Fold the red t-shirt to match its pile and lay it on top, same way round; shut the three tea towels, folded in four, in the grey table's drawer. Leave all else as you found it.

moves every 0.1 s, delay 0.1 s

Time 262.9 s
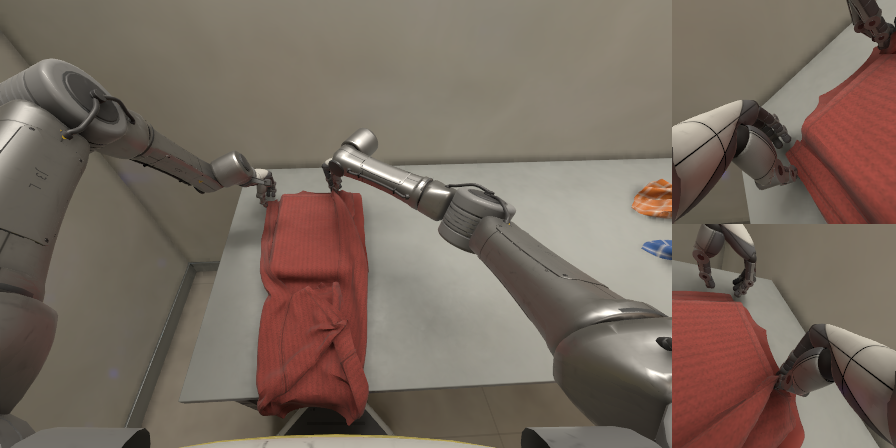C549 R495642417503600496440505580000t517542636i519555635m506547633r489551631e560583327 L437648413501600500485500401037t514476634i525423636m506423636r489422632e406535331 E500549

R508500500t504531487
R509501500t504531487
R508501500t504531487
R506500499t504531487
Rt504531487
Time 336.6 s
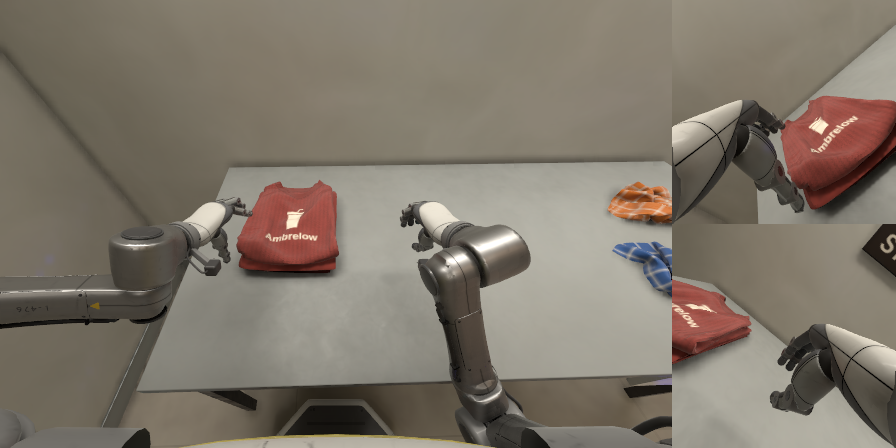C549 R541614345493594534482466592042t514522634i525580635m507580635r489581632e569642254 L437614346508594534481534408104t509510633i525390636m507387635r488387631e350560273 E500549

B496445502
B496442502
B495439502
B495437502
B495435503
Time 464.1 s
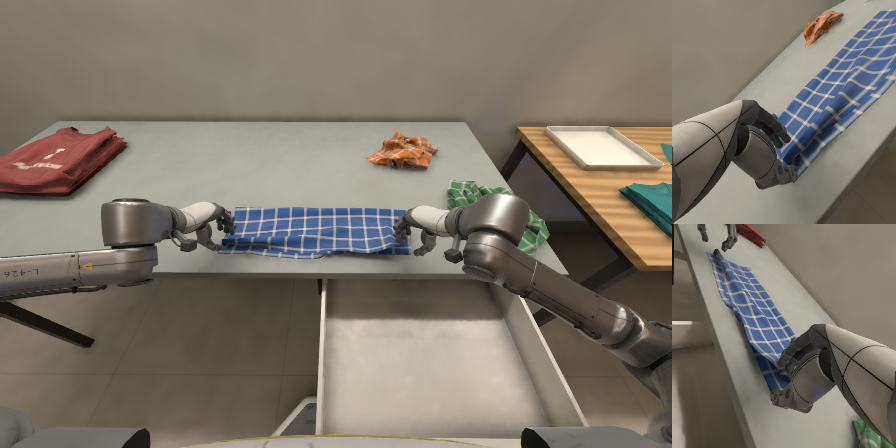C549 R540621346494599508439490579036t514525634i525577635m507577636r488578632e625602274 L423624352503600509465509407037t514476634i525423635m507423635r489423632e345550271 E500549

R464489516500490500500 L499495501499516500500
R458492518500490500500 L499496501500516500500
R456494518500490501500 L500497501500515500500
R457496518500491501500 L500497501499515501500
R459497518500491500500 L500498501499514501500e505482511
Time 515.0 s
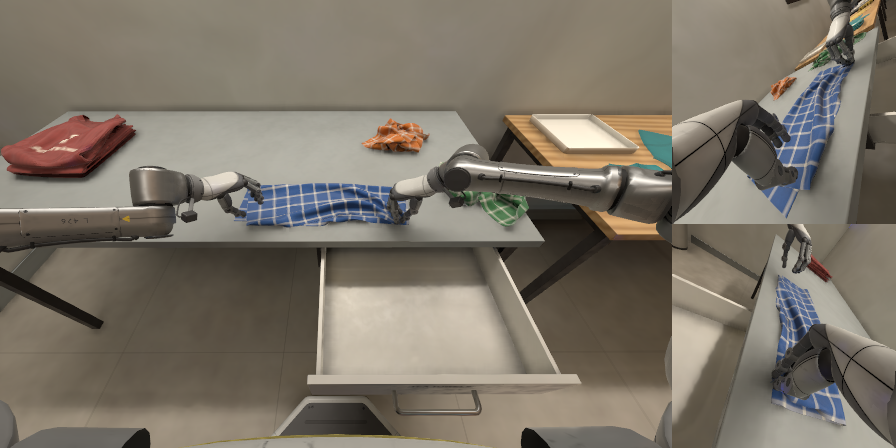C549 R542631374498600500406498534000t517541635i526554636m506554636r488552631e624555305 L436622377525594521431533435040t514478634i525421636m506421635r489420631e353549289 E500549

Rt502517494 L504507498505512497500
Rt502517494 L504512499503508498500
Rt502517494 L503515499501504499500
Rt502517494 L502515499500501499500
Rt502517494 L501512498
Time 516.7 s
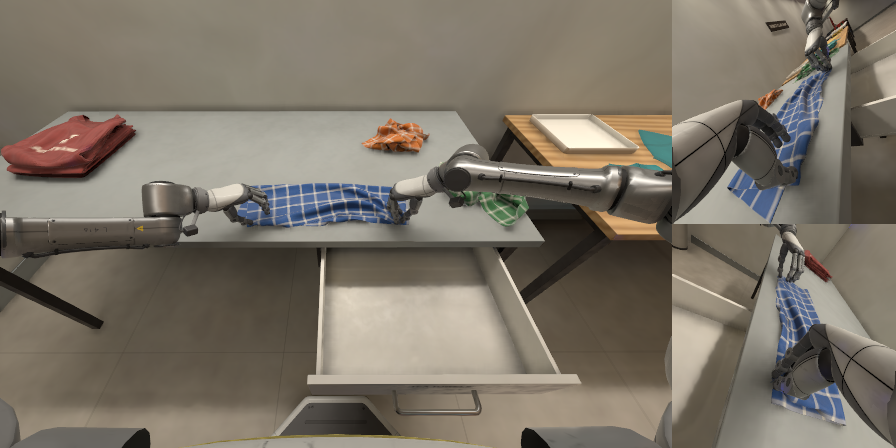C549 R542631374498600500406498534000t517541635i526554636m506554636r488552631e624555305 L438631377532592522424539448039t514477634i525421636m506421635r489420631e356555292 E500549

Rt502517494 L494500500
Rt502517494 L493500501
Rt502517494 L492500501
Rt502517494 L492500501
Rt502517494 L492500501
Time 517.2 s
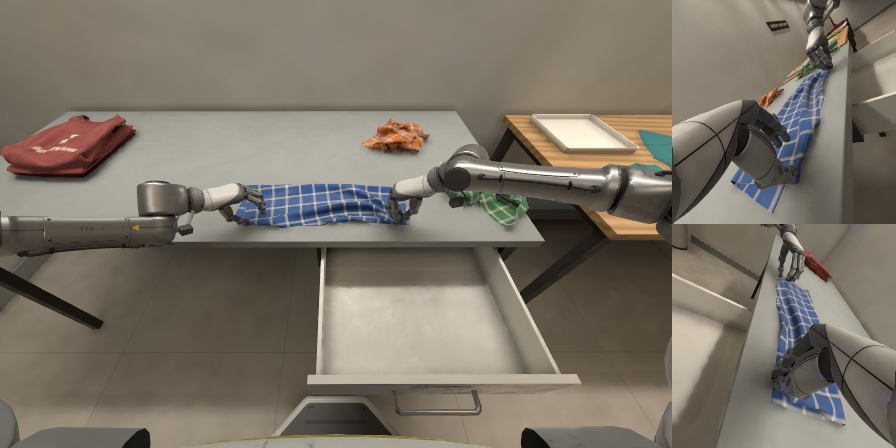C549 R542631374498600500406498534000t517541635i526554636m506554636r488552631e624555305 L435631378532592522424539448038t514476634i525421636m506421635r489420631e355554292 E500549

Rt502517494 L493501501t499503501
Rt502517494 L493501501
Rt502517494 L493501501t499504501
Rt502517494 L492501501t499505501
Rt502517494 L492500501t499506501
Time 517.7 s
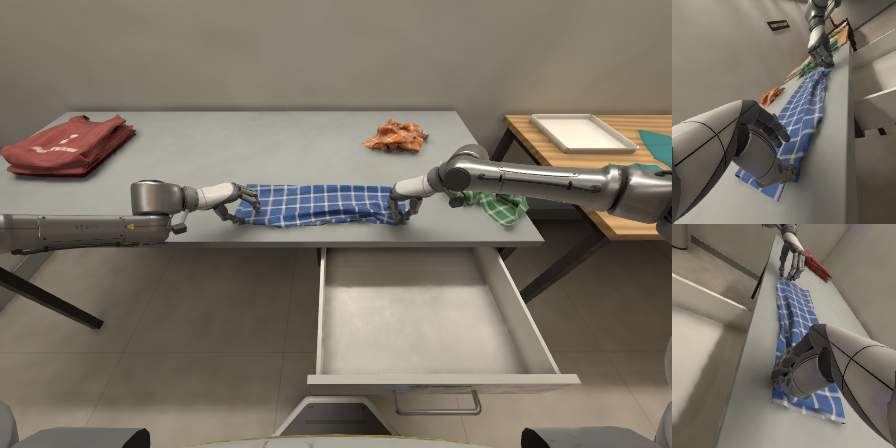C549 R542631374498600500406498534000t517541635i526554636m506554636r488552631e623555306 L430631379532592522424539448036t515474634i525421636m506421635r489420631e355552292 E500549

Rt502517494 L494500500t499507501
Rt502517494 Lt499507500
Rt502517494 L499501499t499507500
Rt502517494 Lt499508500
Rt502517494
Rt502517494
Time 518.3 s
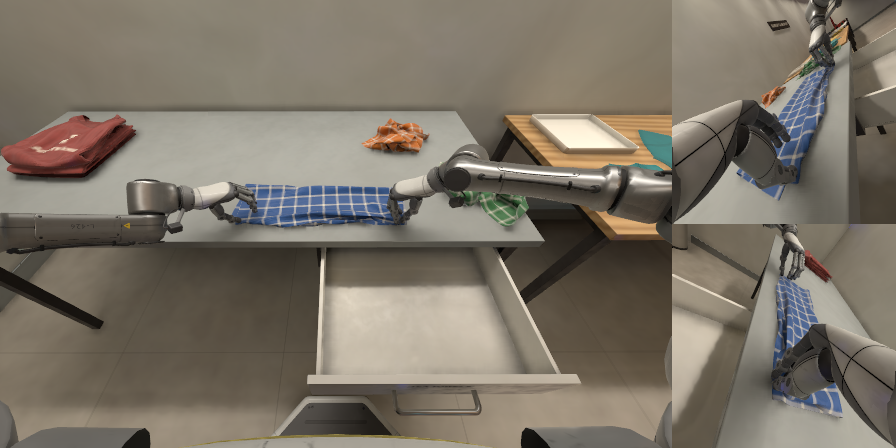C549 R542631374498600500406498534000t517541635i526554636m506554636r488552631e623555306 L429631379532592522424539449039t514477634i525421636m506421635r489420631e355551292 E500549

Rt502517494 L500500499
Rt502517494 L500496499
Rt502517494 L500492499t499506501
Rt502517494 L500486499t499503501
Rt502517494 L500482499t501497500
Rt502517494 L501481499t501495500
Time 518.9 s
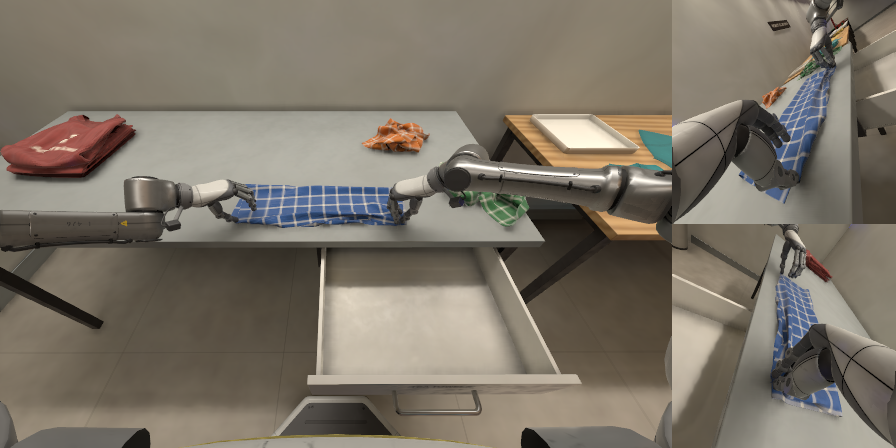C549 R542631374498600500406498534000t517541635i526554636m506554636r488552631e624555305 L429628379532592522424539448045t513483635i525421636m506421635r489420631e355549291 E500549

Rt502517494 L501483499
Rt502517494 L500486499t500497500
Rt502517494 L501490499
Rt502517494 L501495498
Rt502517494
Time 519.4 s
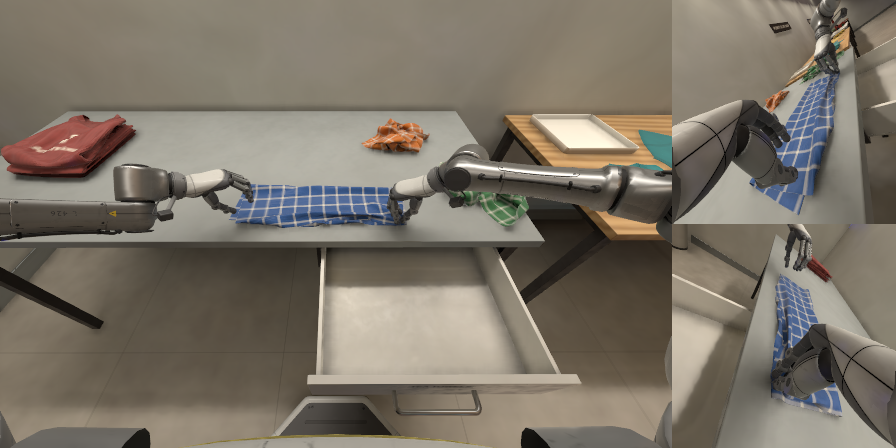C549 R542631374498600500406498534000t517541635i526554636m506554636r488552631e624555305 L429621379532592522424539448040t514477635i525421636m506421635r489420631e354543290 E500549

Rt502517494
Rt502517494
R500500499t502515495i497492497m500496497r500501500
R500501499t500504498i499503500m500506499r500510501
R501502499t498489499i500517501m500518500r500523502
Rt497482499i500521500m500520500r500525501
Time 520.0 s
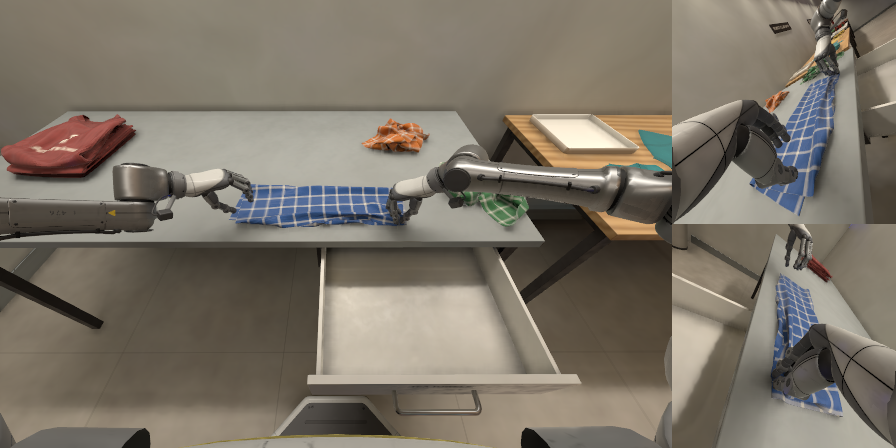C549 R542632374498600500406498534004t517540634i526559636m506561635r488563633e624556305 L429620379532592522424539448040t514477635i525421636m506421635r489420631e354542290 E500549

Rt497482500i499520500m500516500r500514499
Ri499510499m500509500r500506498
Rt500497500m500504500
hold
R500499499
hold
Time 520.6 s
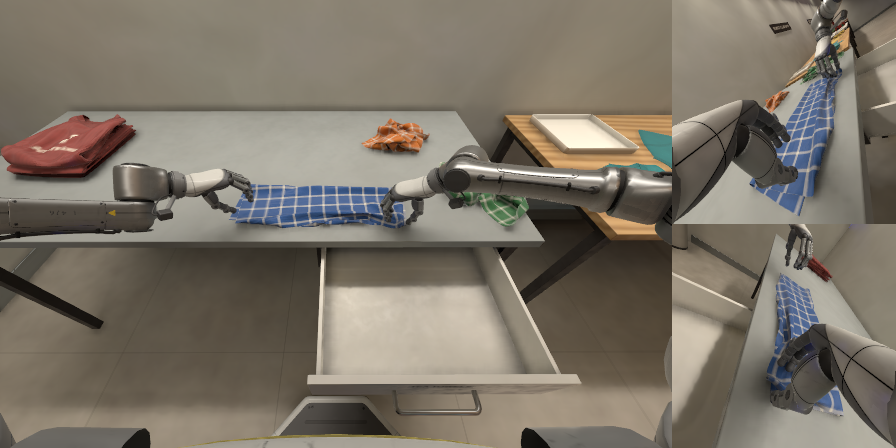C549 R542632374498600500406498534040t514523634i525578635m506578636r488579631e624556305 L429620379532592522424539448040t514477635i525421636m506421635r489420631e354542290 E500549

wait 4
R500495499
R500489499
R500483499
R501479498
R501477498
R500477499
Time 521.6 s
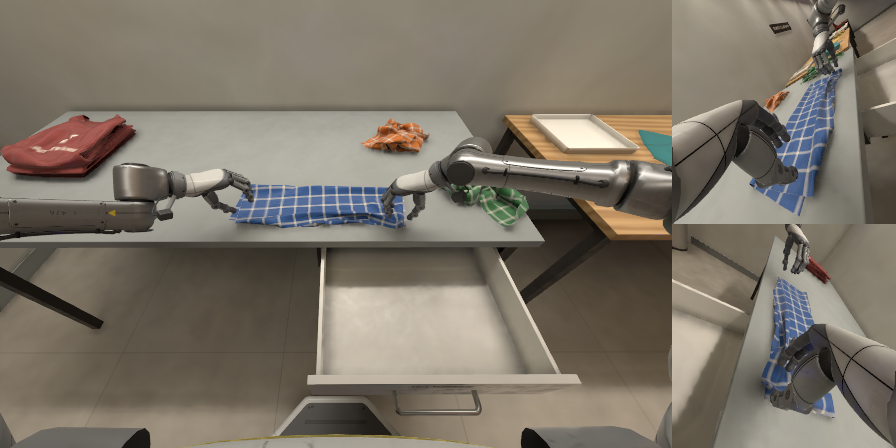C549 R542625374498600501406498534040t514523634i525578635m506578636r488579631e625551305 L429620379532592522424539448040t514477635i525421636m506421635r489420631e354542290 E500549

R500481500
R500486499
hold
R500497499
hold
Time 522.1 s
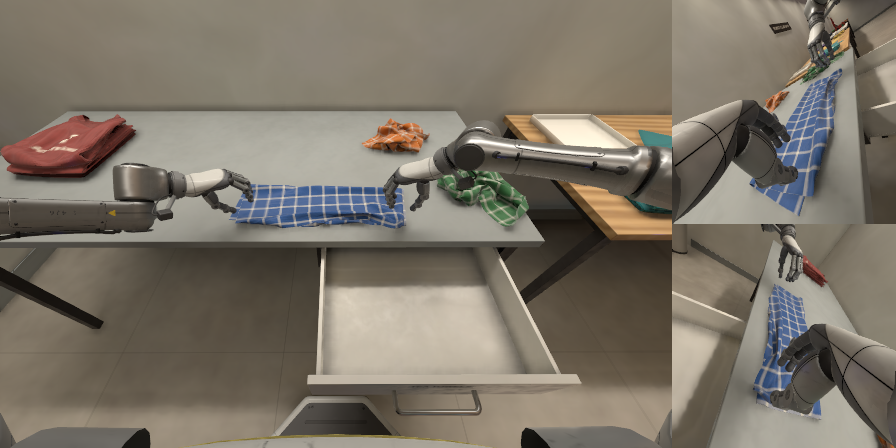C549 R542618374498600501406498534040t514523634i525578635m506578636r488579631e625549304 L429620379532592522424539448040t514477635i525421636m506421635r489420631e354542290 E500549

hold
R497499508t500498500i500503500m500503500r500503500 L504498500500503502500t500503500i500498500m500497500r500498500
R492499518500498500500 L507496500499505503500
R485499530500497500500e473505526 L512495500498508505500i500498500r500498500
R480499536500496500500t500499500 L516495500497511507500
R476498537501495500500 L520494500496512507500
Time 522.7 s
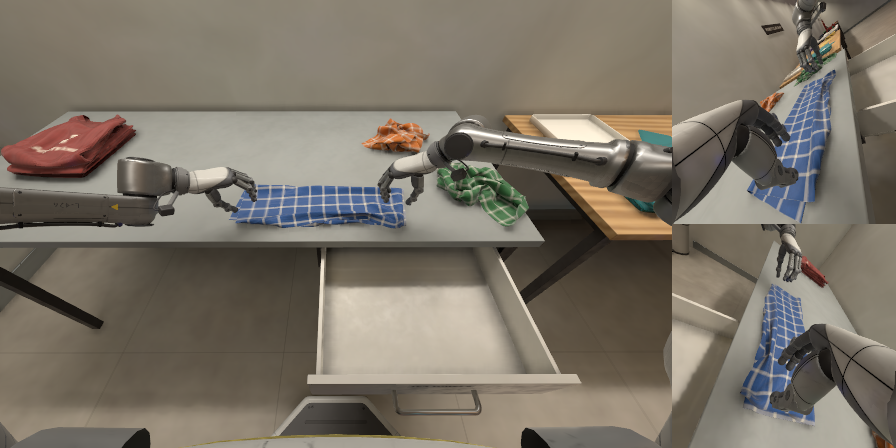C549 R537617384498600500405498531044t514521634i525581635m506581636r488582631e616550314 L432619379529594518417534455045t514480635i525419636m506419635r489418631e360535297 E500549

R475498533501496499500 L522494500496512507500
R473498529501496499500 L525496500497513508500
R471498526501496500500 L527497500497513508500
R470499521501496500500 L529497500497512507500
R469500517501496499500e458503518 L531498501497511507500
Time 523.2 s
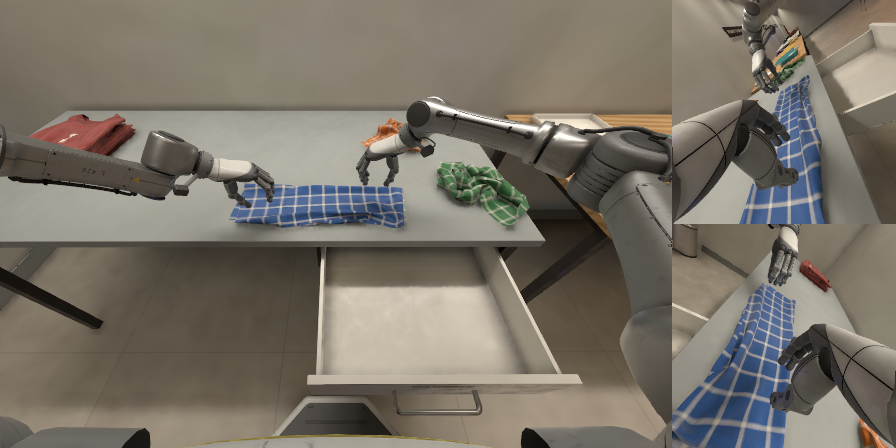C549 R523617400498600499403498523045t514521634i525581635m506581636r488582631e595554326 L445617379519598506405520474045t514480635i525419636m506418635r489418631e375524311 E500549

R467500513501496499500e458500516 L533499500498510506500
R465501511501497500500 L536501500499508506500
R462504509501498500500 L539503500499507506500
R459504508501498500500 L543503501500507505500
R457506505501497500500 L547506500500508505500
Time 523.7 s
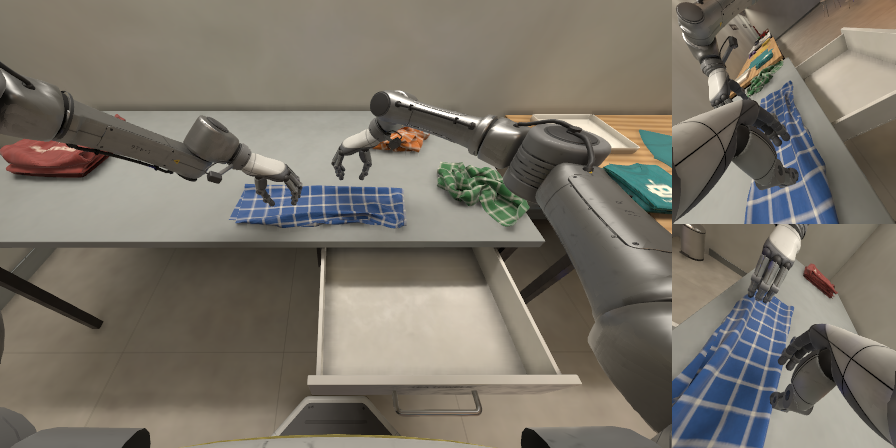C549 R504619408499600499401499516045t514521634i525581635m506581636r488582631e573556333 L463619379508600501401508489045t514480635i525419636m506418635r489418631e394521323 E500549

R456507503 L548507501500508505500
R463506501501498500500 L540506500500506504500e543503518
R473504499 L530504500500504503500
R486501497 L516501499
hold
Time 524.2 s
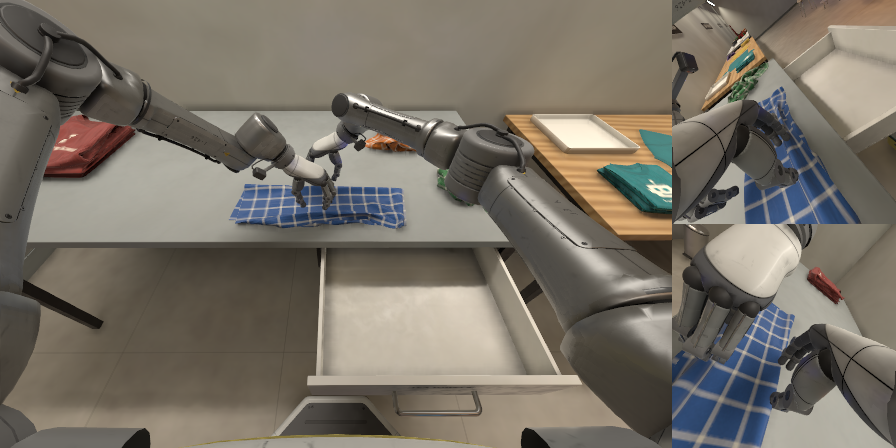C549 R485622409499600499401499513045t514521634i525581635m506581636r488582631e555559335 L483623380501600499400501501045t514480635i525419636m506418635r489418631e412521330 E500549

L501499499
hold
hold
hold
R501498498
L500499498
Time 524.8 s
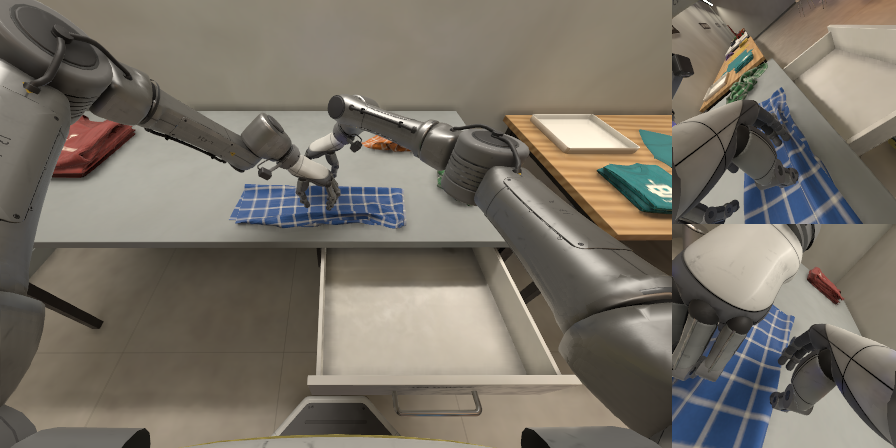C549 R485622409499600500401499513045t514521634i525581635m506581636r488582631e555559335 L483623380501600500400501500045t514480635i525419636m506418635r489418631e412521330 E500549

R501498498
hold
hold
R501502498 L500502499
R501506498 L500506499
R501511498 L501511499
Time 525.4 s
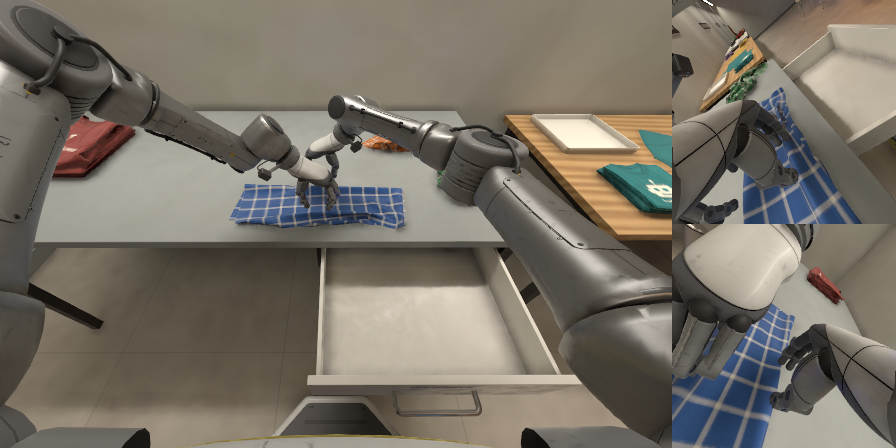C549 R485624410499600500401499513045t514521634i525581635m506581636r488582631e555560335 L483624380501600500400501500045t514480635i525419636m506418635r489418631e411522331 E500549

R501514498e488506499 L501515499
R501515498 L500516499
R500514498 L500515499
R501512497 L500512499
R501508497 L500509499
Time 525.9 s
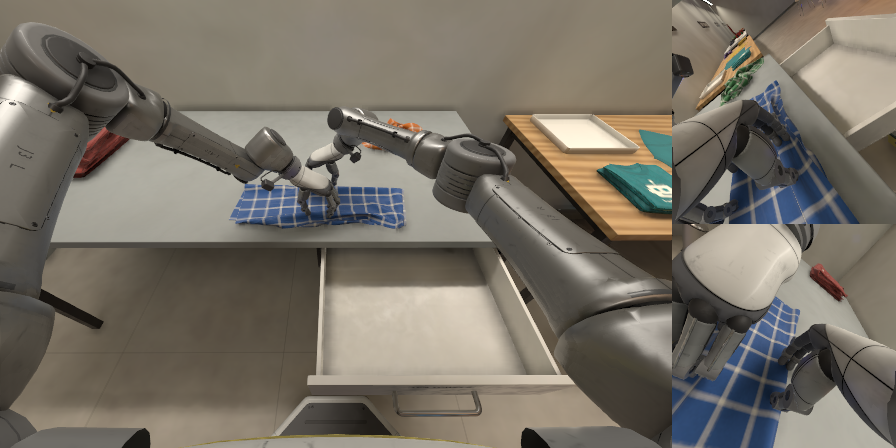C549 R485632409499600500401499513045t514521634i525581635m506581636r488582631e552563334 L483632380501600500400501500045t514480635i525419636m506418635r489418631e412528332 E500549

hold
hold
R501499498
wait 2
R500500497 L501501499
R500502497 L501503498
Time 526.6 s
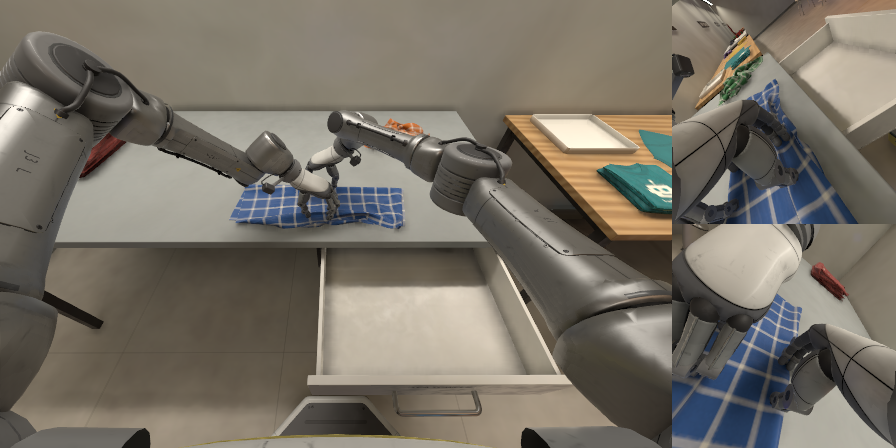C549 R485633410499600500401499513045t514521634i525581635m506581635r488582631e551564334 L483634380501600500400501500045t514480635i525419636m506419635r489418631e412530332 E500549

hold
R501500498 Lt500500499
R501501498 L500502499
hold
R501502498 L500503499t500499500
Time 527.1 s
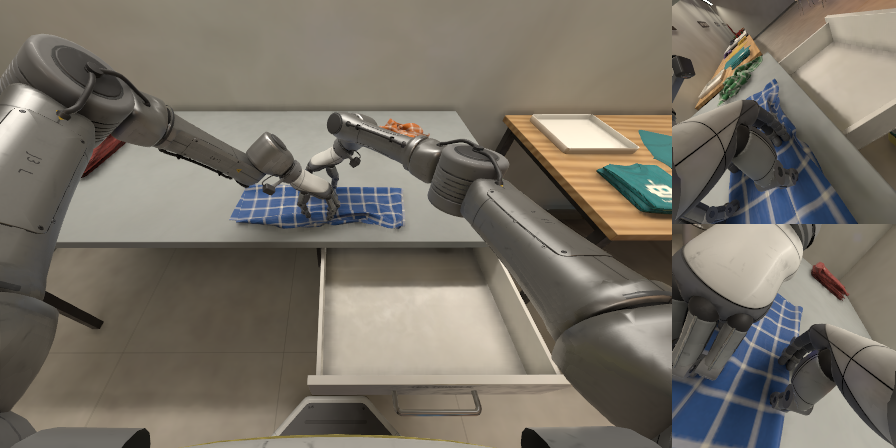C549 R485634410499600500401499513045t514520634i525581635m506581635r488582631e551565334 L483634380501600500400501500045t514480634i525419635m506419635r489418631e412530333 E500549

hold
Rm500501500
hold
R501503498
Li501499500
Rt500500501
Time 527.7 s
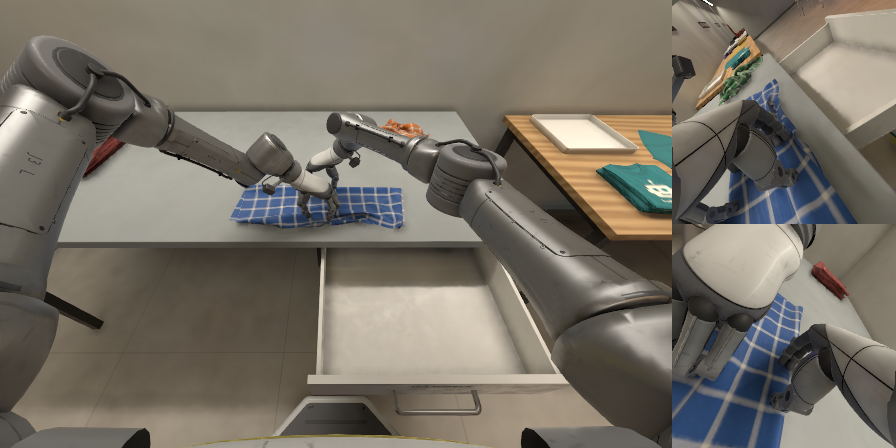C549 R485634410499600500401499513045t514520634i525581635m506581635r488582631e550565334 L483634380501600500400501500045t514480634i525419635m506419635r489418631e412531333 E500549

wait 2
Rt500503500i500497500m500497500r500497500 Lt500497500i500503500m500503500r500503500
R502502498t501506500i500495500m500495500r500495500 Lt501496500i500504500m500505500r500505500
L500502499t501496500i500505500r500505500
Rt501506500i500495500m500495500r500495500 Lt501496500i500504500m500505500r500505500
Rt501506500i500495500m500495500r500496500 Li500504500m500505500r500505500
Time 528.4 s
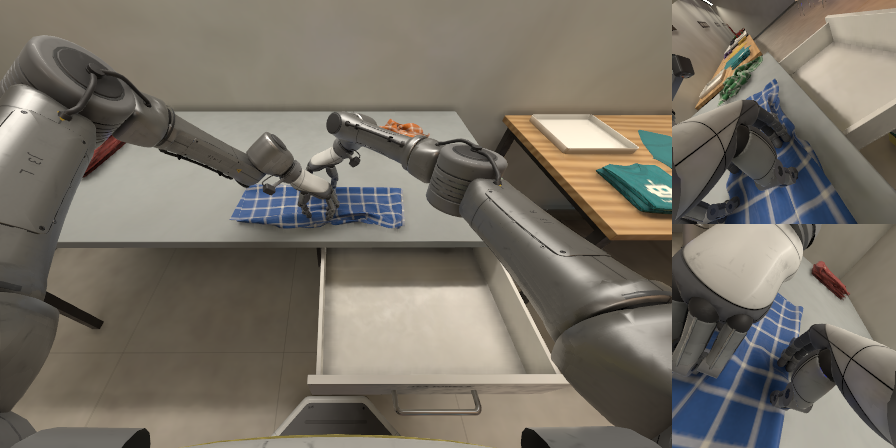C549 R485634410499600500401499513038t514523635i525577635m506577635r488577631e550565334 L483634380501600500400501500039t514478634i525422635m506423635r489423631e412530333 E500549

Ri500495500m500495500r500496500 Lt501496500i500504500m500505500r500505500
Rt501506500i500495500m500495500r500496500 Li500504500m500505500r500505500
R500501497t501506499i500495500m500495500r500496500 Lt501496500i500504500m500505500r500505500
Rt501507499i500495500m500495500r500496500 Lt501496500i500504500m500505500r500505500
R501502498500500501500i500495500m500495500r500496500 L500501499t501496500i500504500m500505500r500505500
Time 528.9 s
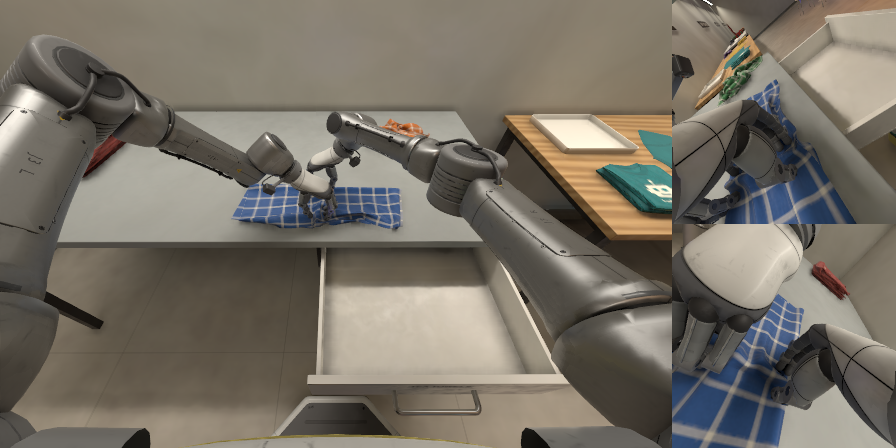C549 R485634410499600500401499513025t515529635i525569635m506569635r488571631e550565334 L483634380501600500400501500029t515474634i525428635m506430635r489431631e412530333 E500549

Rt501504500i500495500m500495500r500496500 Lt501496500i500504500m500505500r500505500
Ri500495500m500495500r500496500 L500502499t501496500i500504500m500505500r500505500
Rt501504500i500495500m500495500r500496500 Lt501496500i500504500m500505500r500505500
Rt501504500i500494500m500495500r500496500 Lt501495500i500504500m500505500r500505500
Rt501505500i500494500m500495500r500495500 Lt501495500i500504500m500505500r500505500
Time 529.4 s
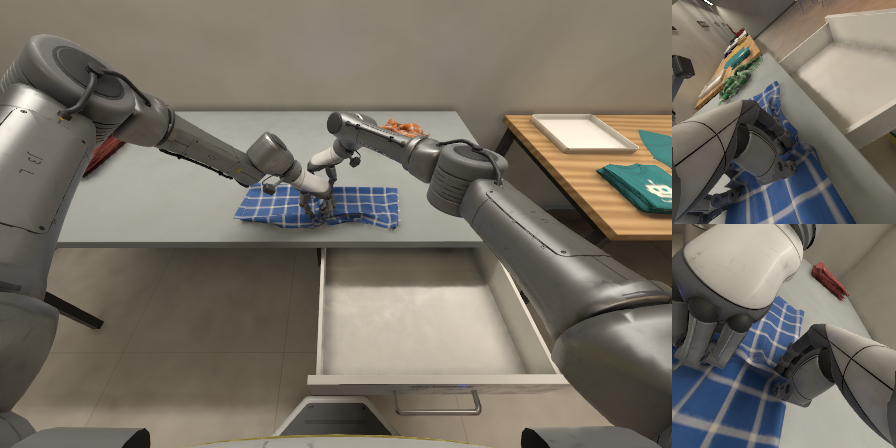C549 R485634410499600500401499513011t516534634i525561636m506561635r488564631e550565334 L483634380501600500400501500015t515468634i525435635m506438635r489439631e412530333 E500549

Rt501505500i500493500m500495500r500495500 Lt501495500i500504500m500505500r500505500
Rt501505500i500493499m500495500r500495500 Lt501495500i500505500m500505500r500506500
Rt501506499i499493498m500494499r500495500 Lt501494500i500505500m500506500r500506500
Ri499496499m500498499r500494500 Lt500498500i500506500m500502500
R501501498t501512497i498493498m500496498r500495500 Li500506500m500501499
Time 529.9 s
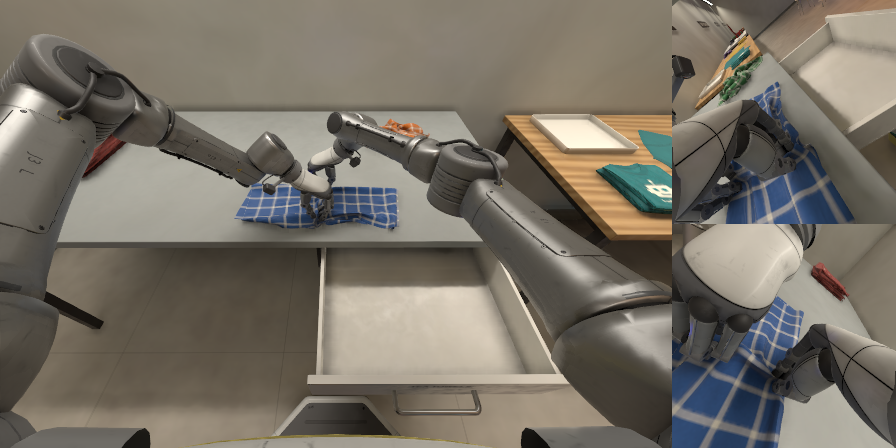C549 R485634410499600500401499513002t516537635i526554636m507555636r488556631e550565334 L483634380501600500400501500008t516466635i525441636m507443637r489448632e412530333 E500549

Rt502518494i497490496m499495497 L499502498i499507499
Rt502520493i497488495m499493497 Lt501492499i499503499m500503499
Rt502521493 L500502499t502486496i498505497m500505498
Rt502521493 Lt502480494i498507497m500507497
Rt502521493 Lt502479493i498508496m499507497
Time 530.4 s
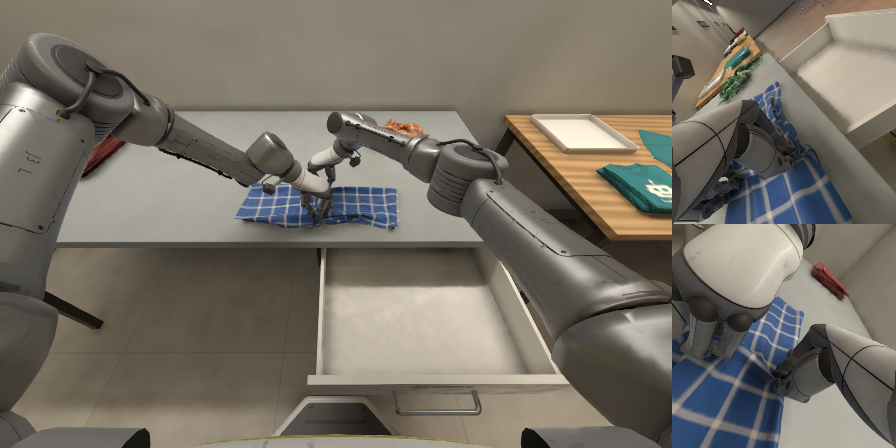C549 R485634410499600500401499513000t516537635i526552635m506555636r488552631e550565334 L483634380501600500400501500000t516463635i524448635m507446635r489449632e412530333 E500549

Rt502521493 Lt502479493
R501499497t502521493 L500500498t502479493
R501496497t502521493 L500496498t502479493
R502490498t502521493 L500490499t502479493
R501483498t502521493 L500484499t502479493
R501479497t502521493m500494497 L500480498t502479493
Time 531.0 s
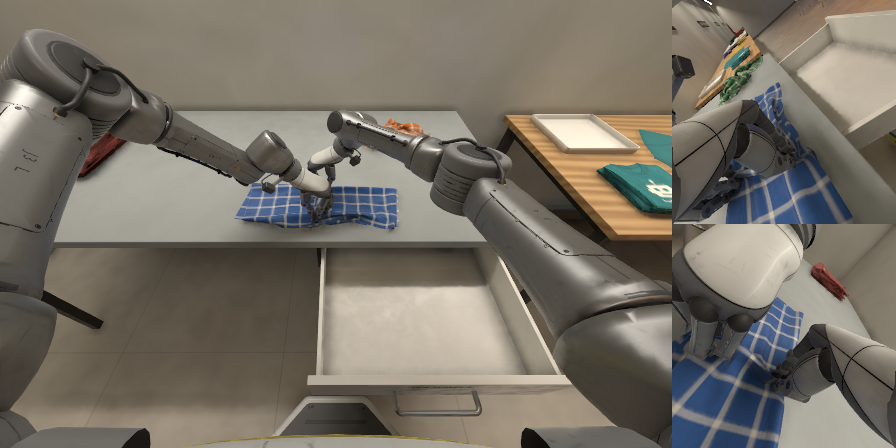C549 R485631409499600500401499513000t516538635i526552635m506554636r488552631e553563334 L483631380501600500400501500000t516462635i524448635m506447635r489449632e412527331 E500549

R501478497t502521493 L500479498t502479493
R501480498t502521493 L501481499t502479493
R501485499t502521493 L501486499t502479493
R501490498t502521493 L500491499t502479493
Rt502521493 L500495499t502479493
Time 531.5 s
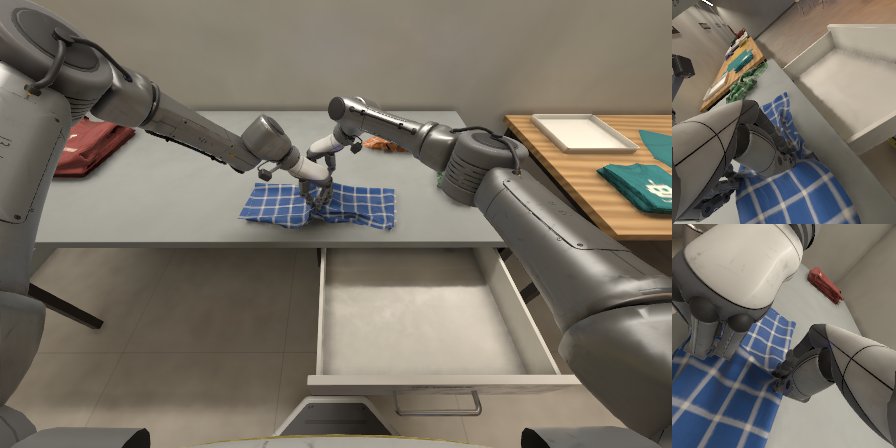C549 R485622410499600500401499513000t516538635i526552635m507554636r488552631e556559335 L483622380501600500400501500000t516462635i524448635m506447635r489449632e411521330 E500549

Rt502521493 Lt502479493
Rt502521493 Lt502479493
Rt502521493 Lt502479493
R501496498t502521493 L500496499t502479493
R501489498500500501500t502521493 L500490499500501499500t502479493
R501480498500500502500t502521493 L501481499t502479493
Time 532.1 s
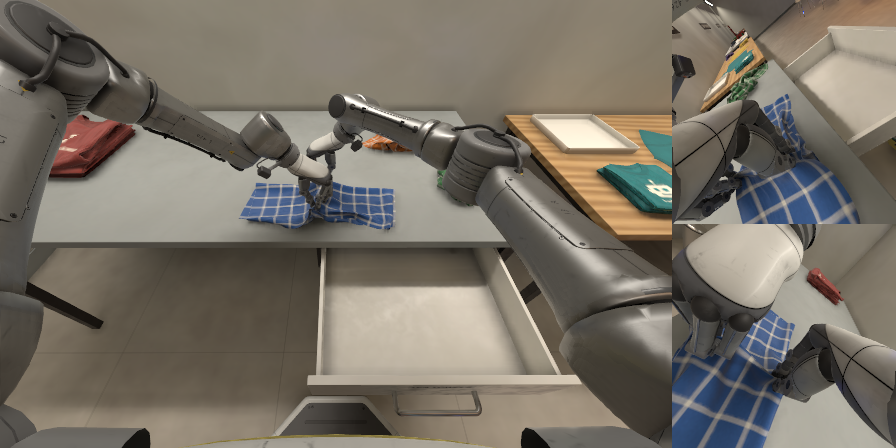C549 R485621409498600500401498513000t516538635i526552635m507554636r488552631e557558335 L483621380501600500400501501000t516462635i524448635m506447635r489449632e411519330 E500549

R501473498501500502500t502521493e503486502 L501473498500500498500t502479493e493493496
R502467498501500502500t502521493 L501468498500500498500t502479493e492491495
R501465498500500502500t502521493 L500467498500500498500t502479493
R501466498500500503500t502521493 L500466498500500497500t502479493
R501467498500500503500t502521493 L501467498t502479493
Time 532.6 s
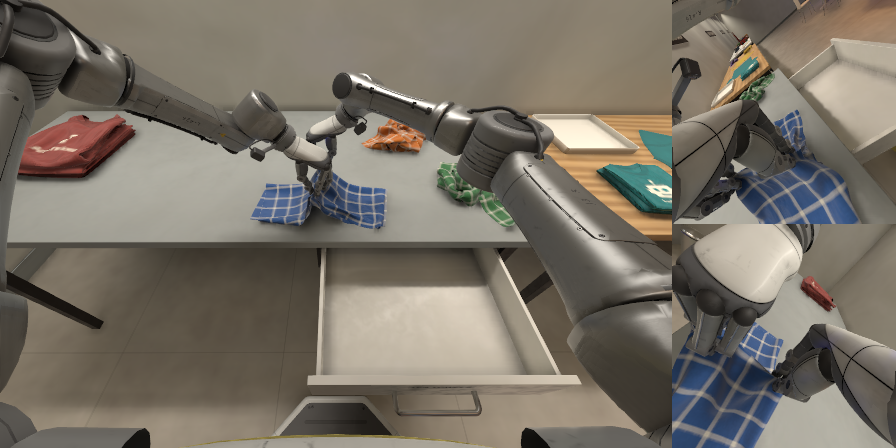C549 R485606409495600501401495513000t516538635i526552635m507554636r488552631e561550335 L483606379505600500400505501000t516462635i524448635m506447635r489449632e407512326 E500549

R502466499500500502500t502521493 L501466499499500498500t502479493
R502466498500500502500t502521493 L501466498499500498500t502479493e495493495
R502466498500500503500t502521493 L500467499500500497500t502479493
R501466498500500503500t502521493e498484500 L500467499500500497500t502479493e497499499
R501466498t502521493 L501466498t502479493e500487494
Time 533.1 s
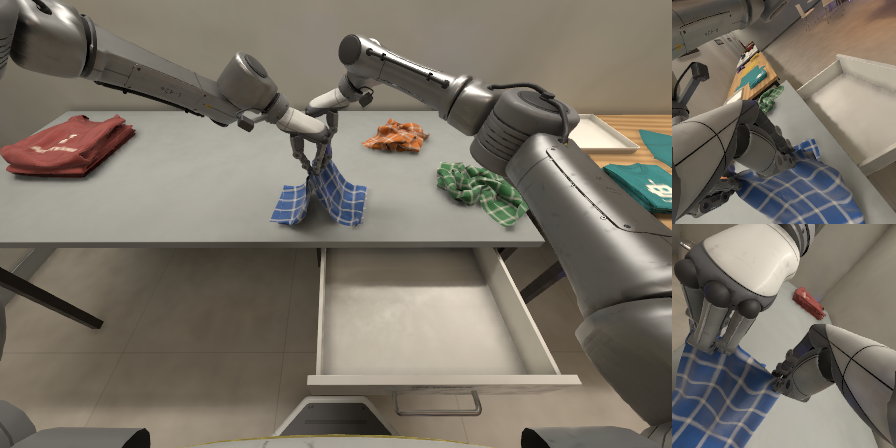C549 R485588409490599501401490513000t516538635i526552635m507554636r488552631e564542335 L484588379510600500400510501000t516462635i524448635m506446635r489449632e403505322 E500549

R502466499500500502500t502521493 L500466498500500498500t502479493e502485494
R502466499501500503500t502521493 L501466498500500497500t502479493e501486494
R502467498t502521493 L501467499t502479493e501490495
R501469498500500502500t502521493 L501470499500500498500t502479493e502491496
R501476499500500502500t502521493 L500476498t502479493e501494497
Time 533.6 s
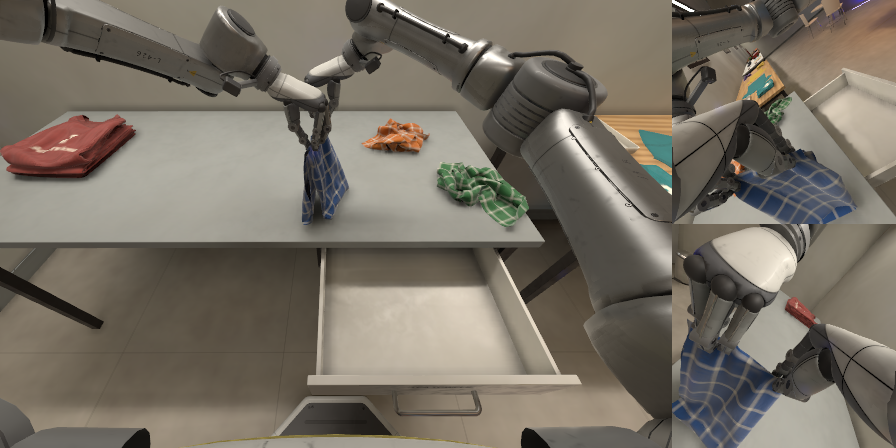C549 R485573409487599502402486513000t516538635i526552635m507554636r488552631e565535335 L484573379513599500401513501000t516462635i524448635m506446635r489449632e402498318 E500549

R501484498t502521493 L500485498499500499500t502479493e502498499
R501492498t502521493 L501492499t502479493
Rt502521493 L501498499t502479493
Rt502521493 Lt502479493
Rt502521493 Lt502479493
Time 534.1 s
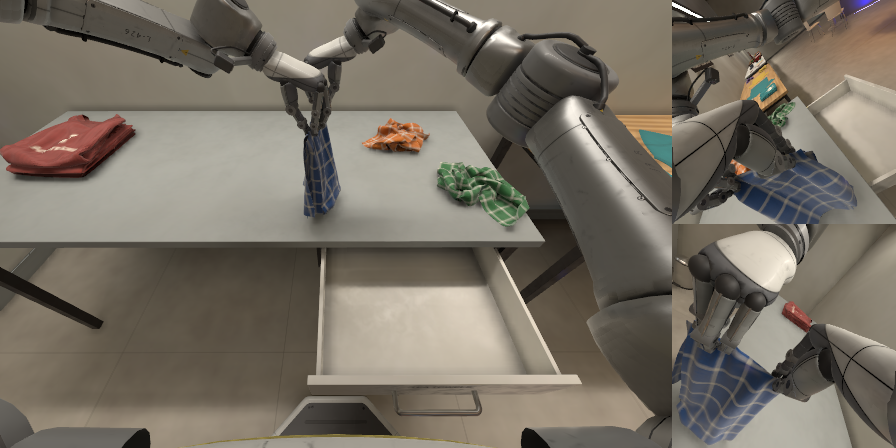C549 R486565409485599502402485513000t516538635i526552635m507554636r488552631e564531335 L484565379515599499401515501000t516462635i524448635m506446635r489449632e402495316 E500549

R500499498t502521493i496490496m499493497 Lt502479493
Rt502521493 Lt502479493
Rt502521493 L501499498t502479493
Rt502521492i497488495 Lt502479493
Rt502521493 Lt502479493
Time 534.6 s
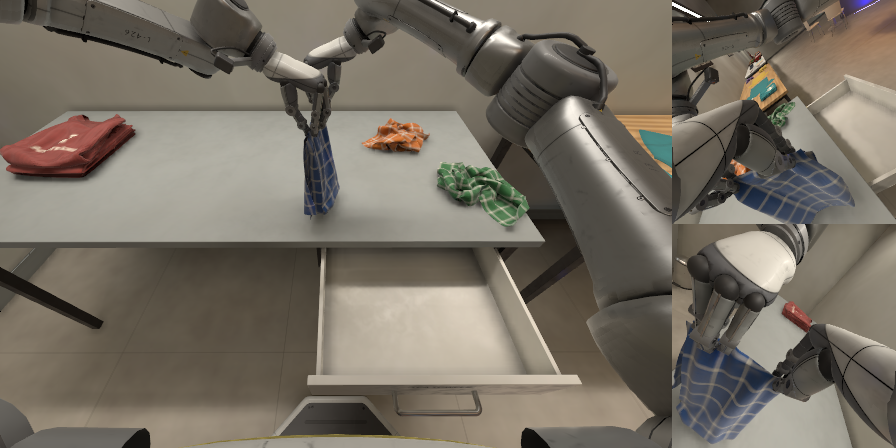C549 R485565409485599502402485513000t517539635i525553635m506554636r488552631e564531335 L484566379515599499401515501000t516462635i524448635m506446635r489449632e402495316 E500549

Rt502521493 L500499498t502479493
Rt502520493 Lt502479493
Rt502520493 Lt502479493
Rt502520493 Lt502479493
Rt502520493 Lt502479493
